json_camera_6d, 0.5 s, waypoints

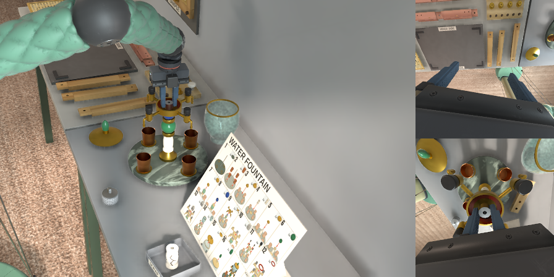R -119 -111 1777, -5 81 59, 96 -13 26, 25. L -382 -631 2055, -5 81 58, 11 59 -80, 110. Base. Camera 1185, 5 -81 -58
{"right": {"position": [-0.119, -0.111, 1.777], "rotation": [-0.288, -0.574, 0.766, 0.956, -0.129, 0.263], "gripper": 0.025}, "left": {"position": [-0.382, -0.631, 2.055], "rotation": [0.992, -0.023, 0.123, 0.113, 0.585, -0.803], "gripper": 0.110}, "base": [0.000, 0.000, 0.000]}

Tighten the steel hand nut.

{"right": {"position": [-0.120, -0.112, 1.777], "rotation": [-0.296, -0.572, 0.765, 0.954, -0.132, 0.270], "gripper": 0.038}, "left": {"position": [-0.383, -0.631, 2.055], "rotation": [0.992, -0.023, 0.123, 0.114, 0.585, -0.803], "gripper": 0.110}, "base": [0.000, 0.000, 0.000]}
